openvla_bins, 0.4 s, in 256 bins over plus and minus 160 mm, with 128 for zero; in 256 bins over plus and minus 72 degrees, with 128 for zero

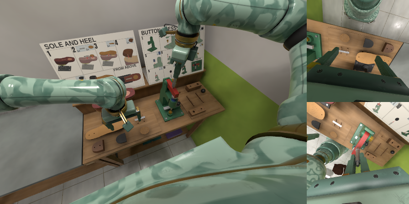R 98 -119 426, -2 58 82, 42 -74 53, 14. L -121 93 452, 0 58 81, -94 29 -20, 110. Base. Camera 603, 0 -59 -81

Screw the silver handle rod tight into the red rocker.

128 131 132 128 128 128 17 128 128 128 128 128 128 255 128 128 128
